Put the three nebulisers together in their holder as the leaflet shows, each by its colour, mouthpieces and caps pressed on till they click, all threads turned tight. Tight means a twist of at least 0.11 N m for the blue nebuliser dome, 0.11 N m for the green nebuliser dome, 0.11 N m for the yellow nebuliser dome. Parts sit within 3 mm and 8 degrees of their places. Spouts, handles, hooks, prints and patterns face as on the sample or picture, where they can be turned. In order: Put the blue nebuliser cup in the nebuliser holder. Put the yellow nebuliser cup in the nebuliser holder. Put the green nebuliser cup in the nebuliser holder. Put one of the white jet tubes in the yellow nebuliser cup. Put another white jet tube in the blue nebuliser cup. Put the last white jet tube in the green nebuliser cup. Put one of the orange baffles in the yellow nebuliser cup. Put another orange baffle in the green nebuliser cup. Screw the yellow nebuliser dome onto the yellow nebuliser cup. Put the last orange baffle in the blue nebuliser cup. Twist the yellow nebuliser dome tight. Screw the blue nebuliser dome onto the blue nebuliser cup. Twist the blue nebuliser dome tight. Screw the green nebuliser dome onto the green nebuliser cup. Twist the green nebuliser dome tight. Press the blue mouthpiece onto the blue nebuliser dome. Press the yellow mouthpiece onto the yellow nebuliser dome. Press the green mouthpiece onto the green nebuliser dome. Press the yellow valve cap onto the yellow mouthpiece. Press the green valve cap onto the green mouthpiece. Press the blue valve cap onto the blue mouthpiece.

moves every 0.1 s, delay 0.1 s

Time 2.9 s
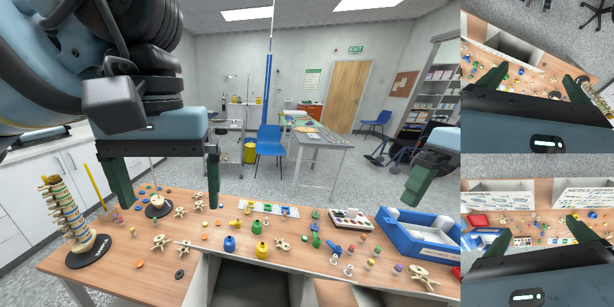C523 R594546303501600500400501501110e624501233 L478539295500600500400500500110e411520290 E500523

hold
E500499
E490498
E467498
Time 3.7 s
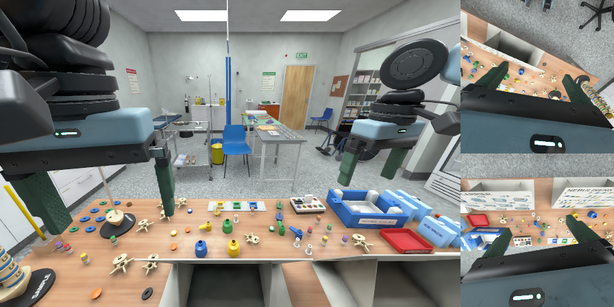C523 R561546331501600500406501466110e614501276 L456539283500600501406500465110e394520255 E480523

E345500
E342500
E354506
E404542
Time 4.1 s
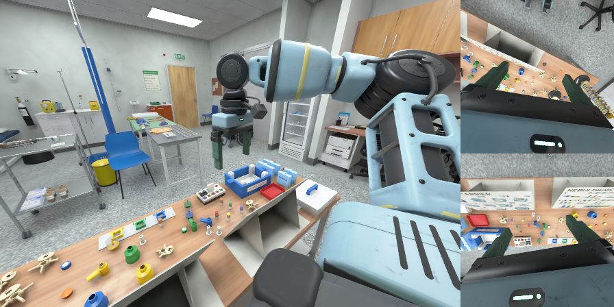C524 R475546346500600501453501412110e552500341 L430539239500600501454500411110e403519178 E437524

E450567
E483570
E495549
hold
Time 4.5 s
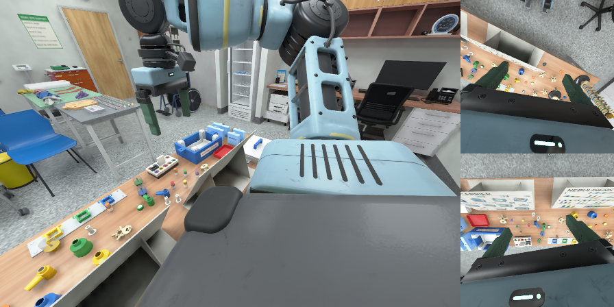C538 R463540345500600501463501407110e539495348 L429533233500600500464500407110e409514169 E431538

L500500500
hold
hold
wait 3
E500493
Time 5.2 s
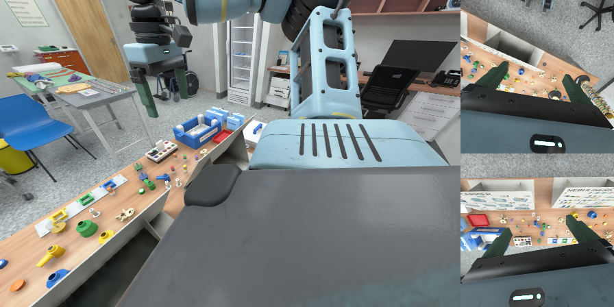C540 R463540345500600501463501407110e539494348 L429533234500600500464500407110e409513169 E431540

E500477
E500456
E500432
E500409
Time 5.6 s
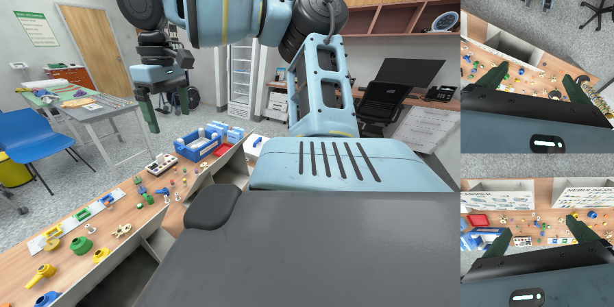C528 R463544344500600501463501407110e539499347 L429537232500600500464500407110e409518168 E431529

E500387
E505373
E558408
E613449
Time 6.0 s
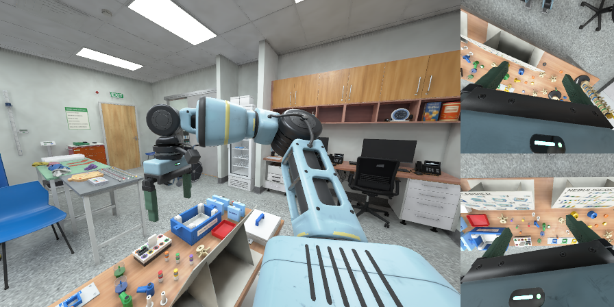C502 R476554347500600501453501412110e553509341 L430547241500600501453500412110e403528179 E438502

E656482
E675495
E681499
E681500
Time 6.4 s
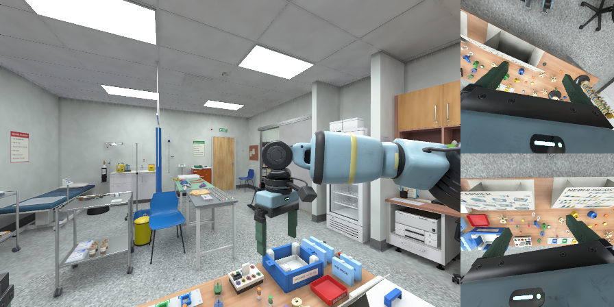C500 R553555337501600500409501458110e610510286 L451548280500600501409500458110e392529247 E475500

E626551
E569599
E524631
E507633
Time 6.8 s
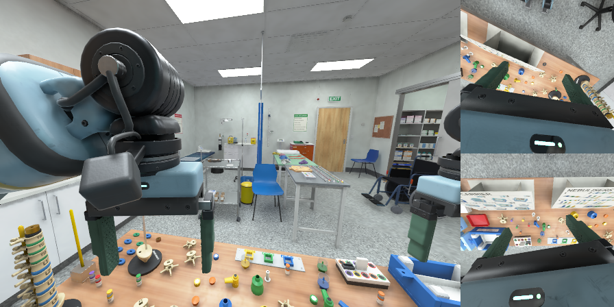C522 R594546303501600500400501501110e624501233 L478539294500600501400500500110e410520290 E500522

E502619
E501599
E500576
E500551
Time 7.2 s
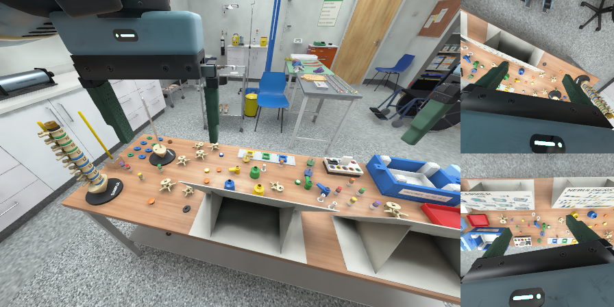C546 R594537306501600500400501501110e624492236 L478530297500600501400500500110e411511293 E500547

hold
hold
hold
hold
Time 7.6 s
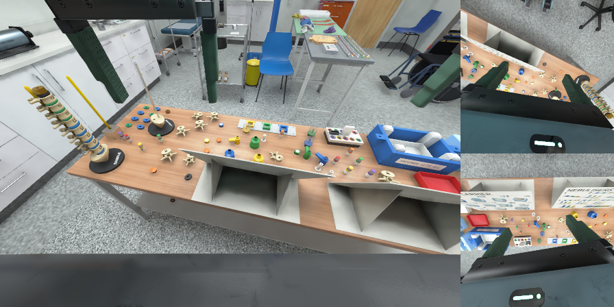C550 R594536307501600500400501501110e624491237 L478529298500600501400500500110e411510293 E500550

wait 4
B500498498
B500496496
B499494493
B499492490
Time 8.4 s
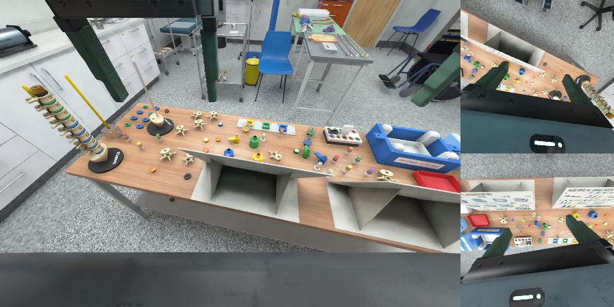C550 R594536307501600500400501501110e624491237 L478529298500600501400500500110e411510293 E500550

B499489488
B499487486
B498485483
B498484481
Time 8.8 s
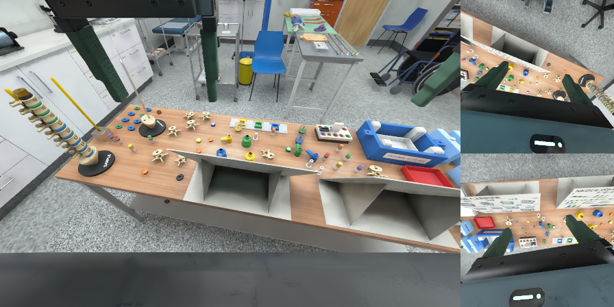C550 R594536307501600500400501501110e626491236 L478529298500600501400500500110e412510294 E500550

B498482479
B498479476
B497477474
B497476472
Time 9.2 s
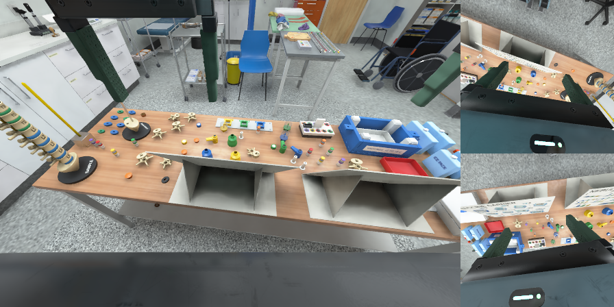C550 R594536307501600500400501501110e625491237 L478529298500600501400500500110e411510293 E500550

B497474470
B497472468
B496470466
B496469465
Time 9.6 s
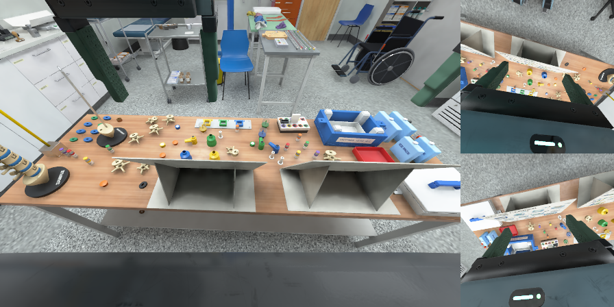C550 R594536307501600500400501501110e627491235 L478529298500600501400500500110e414510294 E500550

B496468463
B496467461
B495465460
B495464459
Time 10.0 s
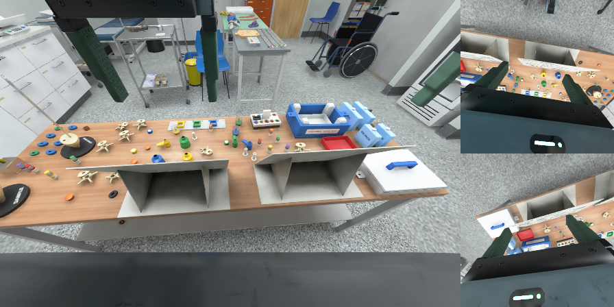C550 R594536307501600500400501501110e625491237 L478529298500600500400500500110e411510293 E500550

B495463459
B495462457
B495462456
B495462455
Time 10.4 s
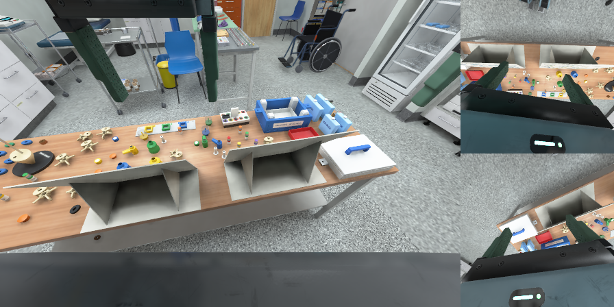C550 R594536307501600500400501501110e624491237 L478529298500600500400500500110e411510293 E500550

B495461455
B494460454
B494460454
B494460454
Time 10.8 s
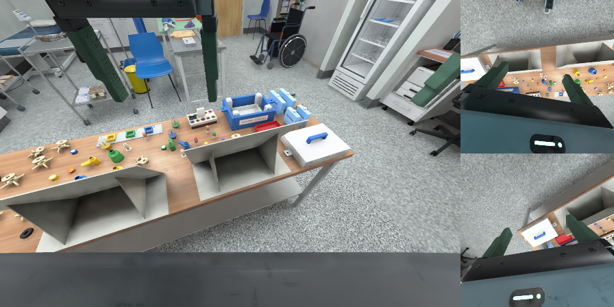C550 R594536307501600500400501501110e627491234 L478529298500600500400500500110e414510294 E500550

R500500499 B495460454
B495460454
B495460454
B495460455
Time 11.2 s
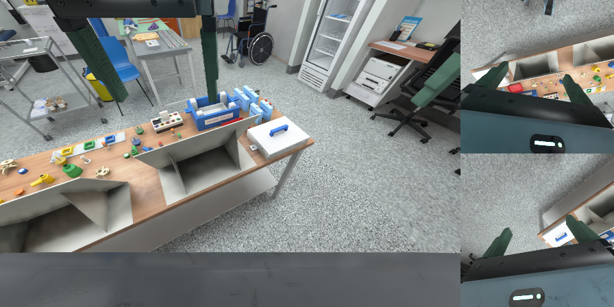C550 R594536307501600500400501501110e625491237 L478529298500600500400500500110e411510293 E500550

B495461456
B494462456
B494463457
B495463458
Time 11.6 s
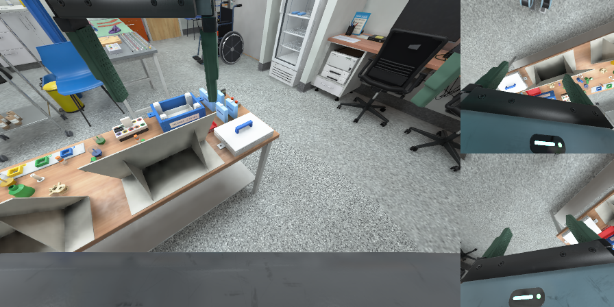C550 R594536307501600500400501501110e624491237 L478529298500600500400500500110e410510293 E500550

B496464459
B496465460
B496466461
B496468463
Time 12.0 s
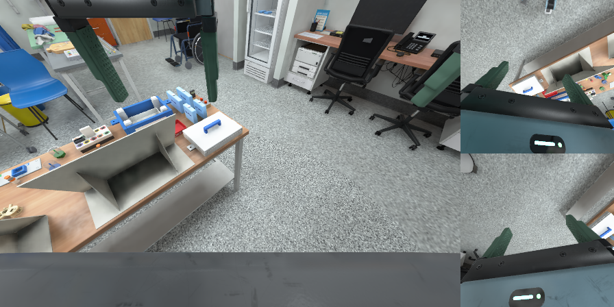C550 R594536307501600500400501501110e624491237 L478529298500600500400500500110e410510293 E500550

B496469465
B496471467
B496472468
B497474470
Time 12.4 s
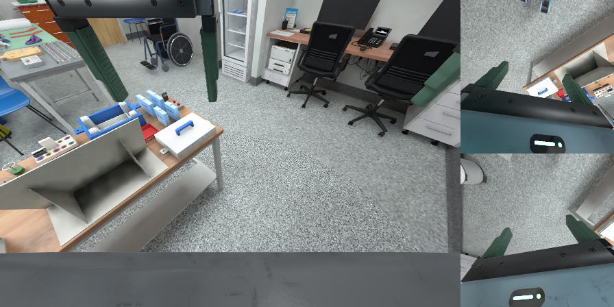C550 R594536307501600500400501501110e626491235 L478529298500600501400500500110e413510294 E500550

B497476472
B497478474
B498479476
B498481479
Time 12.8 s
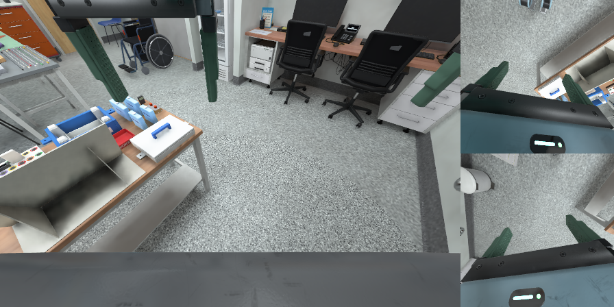C550 R594536307501600500400501501110e624491237 L478529298500600501400500500110e411510293 E500550

B498483481
B498485483
B499488486
B499490488
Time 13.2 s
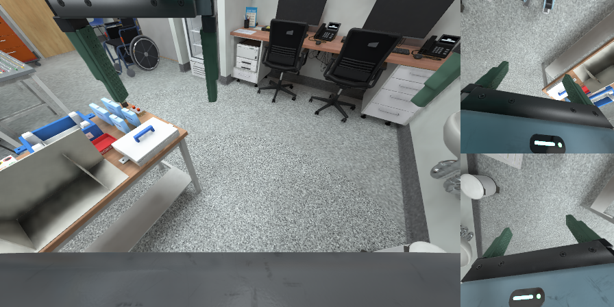C550 R594536307501600500400501501110e625491236 L478529298500600501400500500110e411510294 E500550

B499492491
B499494493
B500496496
hold
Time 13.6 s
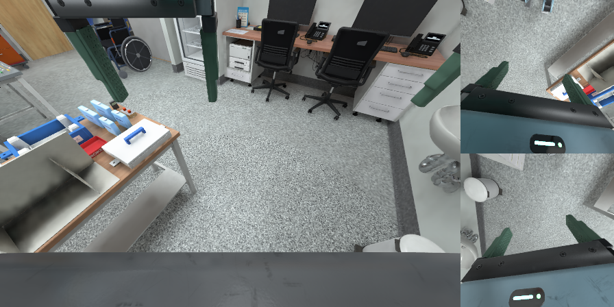C550 R594536307501600500400501501110e624491237 L478529298500600501400500500110e411510293 E500550

hold
hold
hold
hold
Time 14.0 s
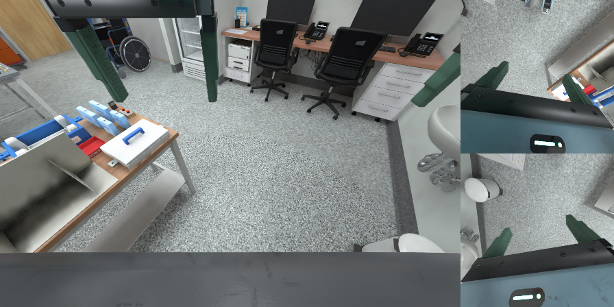C550 R594536307501600500400501501110e625491237 L478529298500600501400500500110e411510293 E500550

hold
hold
hold
B501500500
B505498500
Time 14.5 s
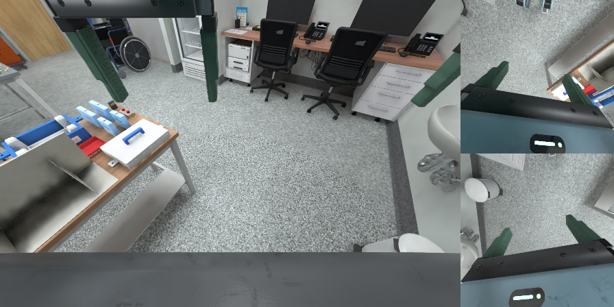C550 R594536307501600500400501501110e624491237 L478529298500600501400500500110e411510293 E500550

B510496501
B517493501
B523491501
B529489501
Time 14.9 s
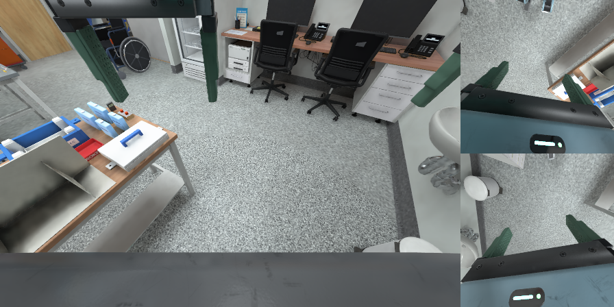C550 R594536307501600500400501501110e625491237 L478529298500600501400500500110e411510294 E500550

B533487501
B538485502
B543484502
B548482502
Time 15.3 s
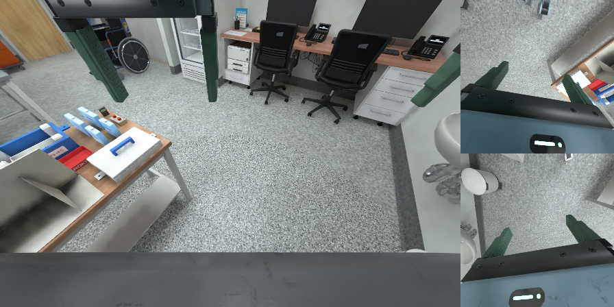C550 R594536307501600500400501501110e625491237 L478529298500600501400500500110e411510294 E500550

B552480502
B556478503
B558478503
B561477503
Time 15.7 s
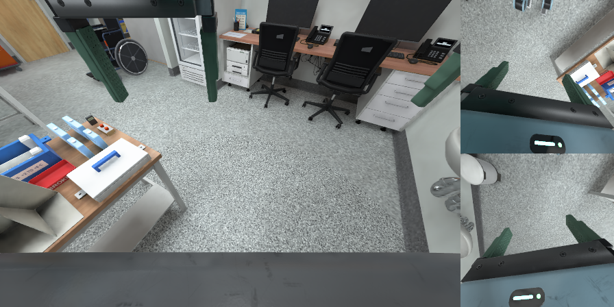C550 R594536307501600500400501501110e624491237 L478529298500600501400500500110e410510293 E500550

B563476503
B566474503
B567474503
B567474503
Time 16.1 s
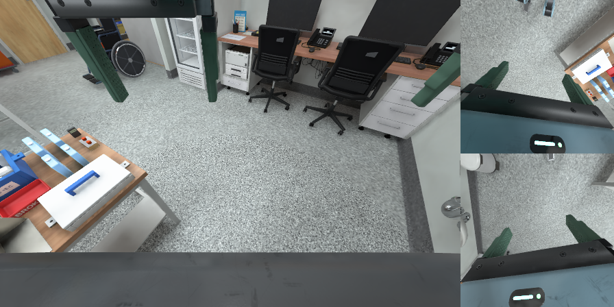C550 R594536307501600500400501501110e623491233 L478529298500600501400500500110e409510290 E500550

B568474503
B568474503
B567474503
B566475503
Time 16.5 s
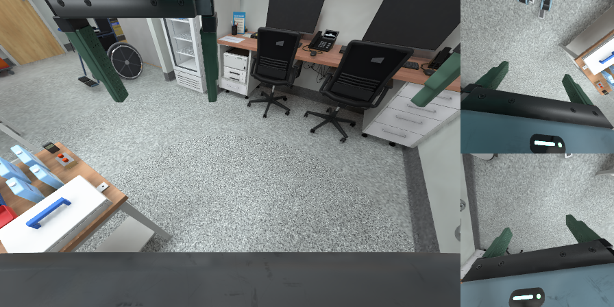C550 R594536307501600500400501501110e625491237 L478529298500600501400500500110e411510293 E500550

B564476503
B561476503
B558477503
B556479503
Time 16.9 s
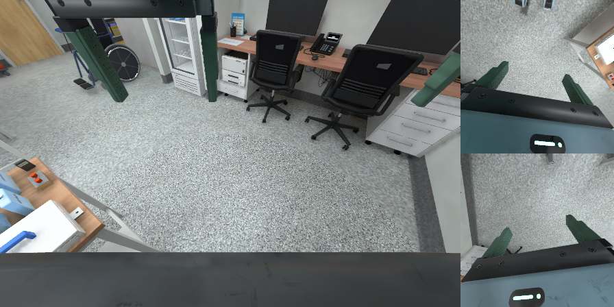C550 R594536307501600500400501501110e623491234 L478529298500600501400500500110e409510290 E500550

B552480502
B548481502
B544483502
B539485502
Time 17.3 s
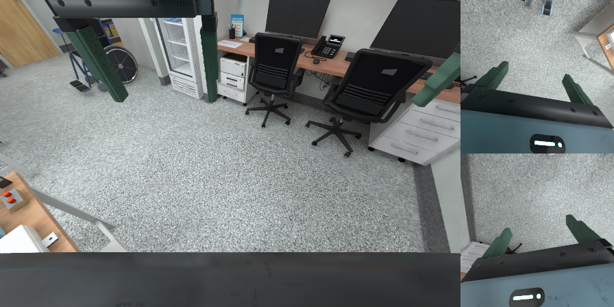C550 R594536307501600500400501501110e624491237 L478529298500600500400500500110e410510293 E500550

B534487501
B528489501
B523491501
B517494501
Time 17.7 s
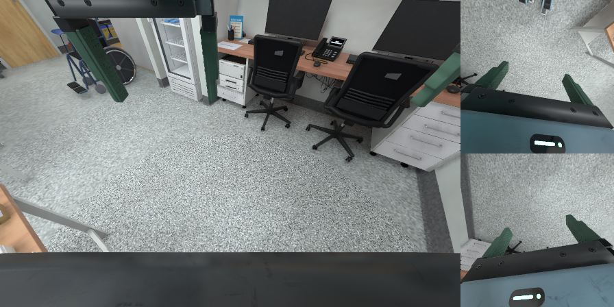C550 R594536307501600500400501501110e624491236 L478529298500600500400500500110e410510293 E500550

B511496501
B505498500
B503499501
B504500503
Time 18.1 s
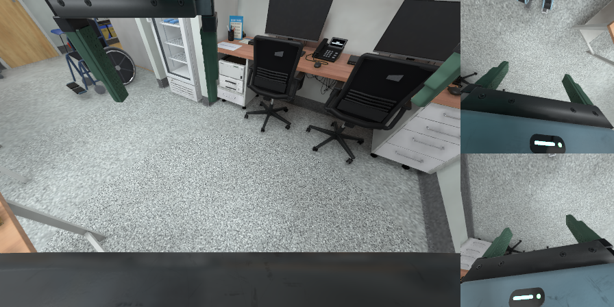C550 R594536307501600500400501501110e624491237 L478529298500600501400500500110e411510293 E500550

B508500505
B513499507
B517498509
B521498512
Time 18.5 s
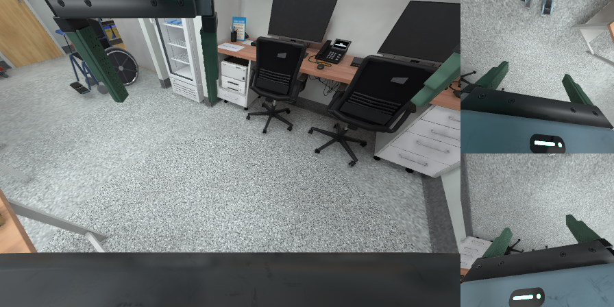C550 R594536307501600500400501501110e625491237 L478529298500600501400500500110e411510293 E500550

B525498514
B528498516
B532498518
B536498521
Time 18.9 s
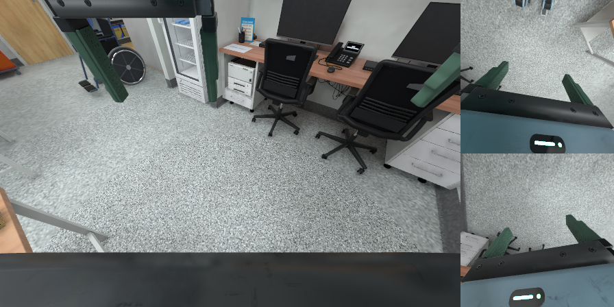C550 R594536307501600500400501501110e624491237 L478529298500600501400500500110e411510294 E500550

B539498522
B542498524
B545498526
B549497528
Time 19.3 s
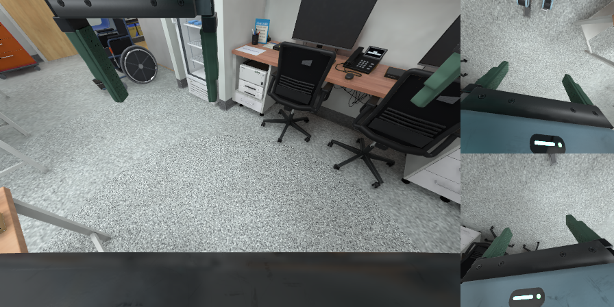C550 R594536307501600500400501501110e624491237 L478529298500600501400500500110e410510294 E500550

B552497530
B555497532
B557497533
B560497534
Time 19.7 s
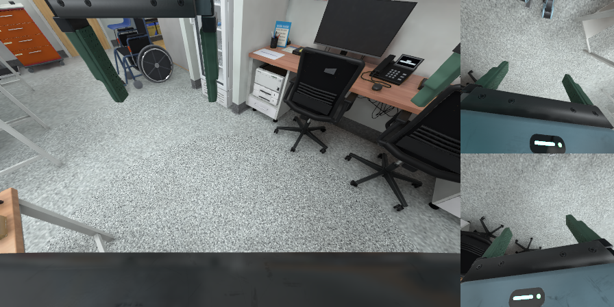C550 R594536307501600500400501501110e624491237 L478529298500600501400500500110e410510293 E500550

B562497536
B564497537
B567497538
B569497539
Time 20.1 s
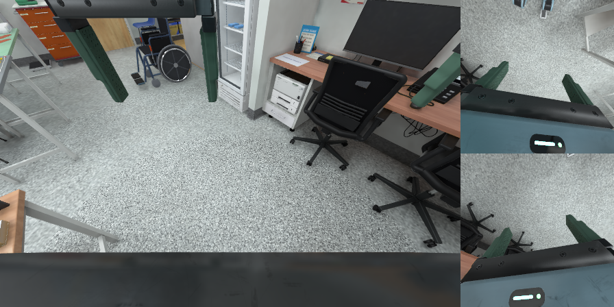C550 R594536307501600500400501501110e624491237 L478529298500600501400500500110e410510294 E500550

B569497540
B571497541
B573497542
B574497542
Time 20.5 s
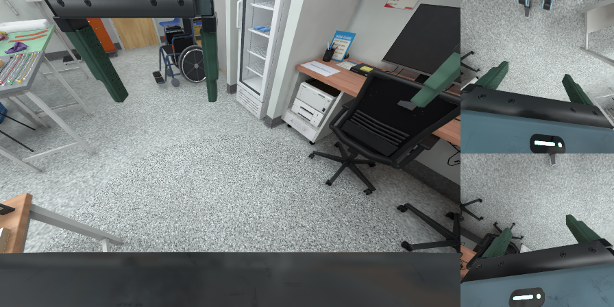C550 R594536307501600500400501501110e624491231 L478529298500600501400500500110e411510291 E500550

B575497543
B575497543
B575497543
B575497543
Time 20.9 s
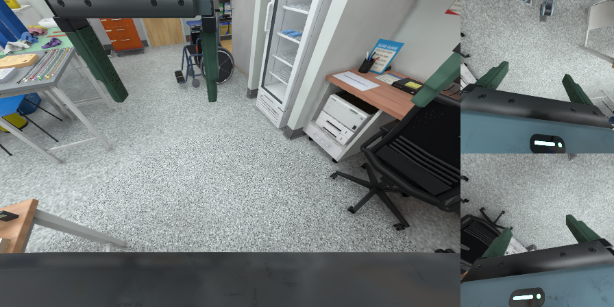C550 R594536307501600500400501501110e624491231 L478529298500600501400500500110e411510291 E500550

B575497543
B575497543
B575497543
B575497543
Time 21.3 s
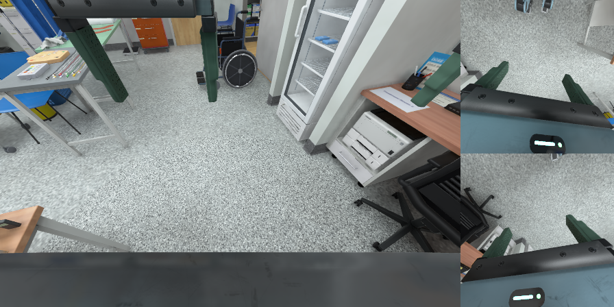C550 R594536307501600500400501501110e624491237 L478529298500600501400500500110e410510293 E500550

B573497542
B572497542
B570497540
B570497540
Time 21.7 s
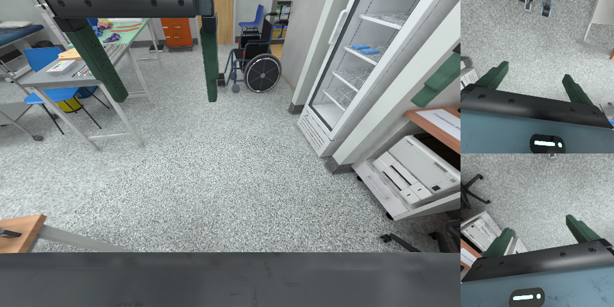C550 R594536307501600500400501501110e624491237 L478529298500600501400500500110e410510293 E500550

B568497539
B566497538
B563497536
B561497535
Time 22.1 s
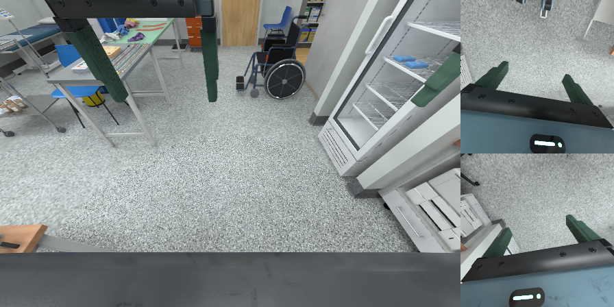C550 R594536307501600500400501501110e624491232 L478529298500600501400500500110e411510291 E500550

B559498534
B556498532
B554497531
B551497529
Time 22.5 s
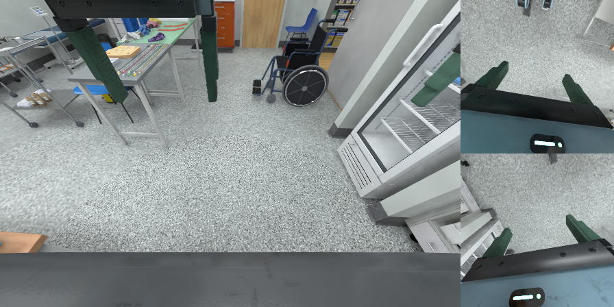C550 R594536307501600500400501501110e625491232 L478529298500600501400500500110e411510291 E500550

B547497527
B543497525
B541498524
B537498521
